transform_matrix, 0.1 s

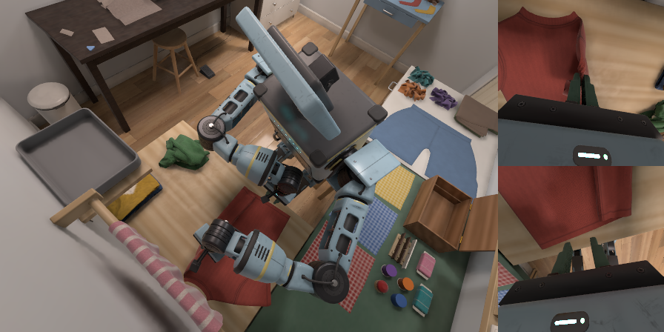R 249 120 846, 2 -9 -100, 27 -96 9, 34. L 573 150 874, 17 -10 -98, 17 -98 13, 5. Base. Camera 608 267 1709, -36 -32 -87, -82 55 14
right matrix: 0.963 0.270 0.025 0.249 0.271 -0.959 -0.085 0.120 0.001 0.089 -0.996 0.846; gripper: 0.034
left matrix: 0.971 0.169 0.169 0.573 0.188 -0.977 -0.103 0.150 0.147 0.132 -0.980 0.874; gripper: 0.005
base: 0.000 0.000 0.000

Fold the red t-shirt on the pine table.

right matrix: 0.963 0.270 0.025 0.249 0.271 -0.959 -0.086 0.120 0.001 0.089 -0.996 0.846
left matrix: 0.968 0.165 0.190 0.565 0.199 -0.964 -0.176 0.172 0.154 0.208 -0.966 0.860; gripper: 0.003
